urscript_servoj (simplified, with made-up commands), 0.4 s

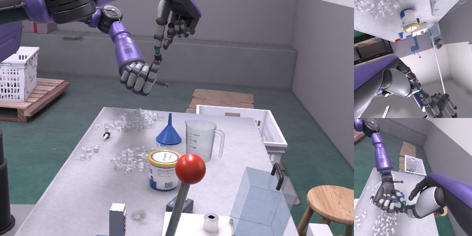R joints 109 32 -85 84 110 -75 2, 769 -115 1184, -21 -3 -98, 55 82 -14, 6, tips 39 52 221, 37 108 219, 10 60 133, -16 57 117, -34 59 110. L joints 88 27 -118 94 -117 -54 39, 729 -99 1111, 26 -52 82, 26 85 46, 0, tips 40 -70 218, 38 -103 222, 10 -60 133, -16 -58 117, -34 -59 110. Torso joints 421. Camera 662 -1716 1457, 10 94 -34, 99 -8 6
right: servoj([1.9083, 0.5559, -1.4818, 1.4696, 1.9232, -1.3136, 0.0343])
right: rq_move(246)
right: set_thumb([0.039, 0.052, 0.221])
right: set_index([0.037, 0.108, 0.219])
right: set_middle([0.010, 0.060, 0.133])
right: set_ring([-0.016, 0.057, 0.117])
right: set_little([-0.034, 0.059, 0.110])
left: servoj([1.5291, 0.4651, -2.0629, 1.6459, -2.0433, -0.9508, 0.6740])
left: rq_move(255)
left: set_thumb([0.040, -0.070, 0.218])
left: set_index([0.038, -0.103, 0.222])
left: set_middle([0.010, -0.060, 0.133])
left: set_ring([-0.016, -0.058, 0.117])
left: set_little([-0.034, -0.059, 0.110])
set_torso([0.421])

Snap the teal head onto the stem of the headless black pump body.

right: servoj([1.9305, 0.6020, -1.4683, 1.5050, 1.9339, -1.2897, 0.0358])
right: rq_move(250)
right: set_thumb([0.040, 0.053, 0.216])
right: set_index([0.036, 0.108, 0.219])
right: set_ring([-0.016, 0.057, 0.118])
right: set_little([-0.032, 0.059, 0.109])
left: servoj([1.5331, 0.4574, -2.0557, 1.6415, -2.0442, -0.9551, 0.6746])
left: set_thumb([0.033, -0.073, 0.217])
left: set_index([0.037, -0.094, 0.220])
left: set_ring([-0.016, -0.057, 0.118])
left: set_little([-0.032, -0.059, 0.109])
